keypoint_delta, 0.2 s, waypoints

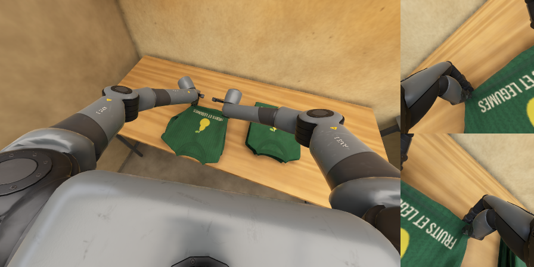R 162 689 517, -6 98 -17, 32 18 93, 2, tips 13 35 124, 24 53 126, 6 55 126, -13 46 120. L -32 688 589, -6 99 -16, -32 -17 -93, 0, tips 13 -39 123, 24 -49 125, 6 -53 125, -13 -47 121. Base. Head 9 62. Camera 733, 0 88 47, 100 0 0

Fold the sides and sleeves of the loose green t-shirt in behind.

R500500500501501506498499497t505511496i500499498m500505498r499511501 L500500500t505493496i501494500m500494498r499485502 B500500499 E500498
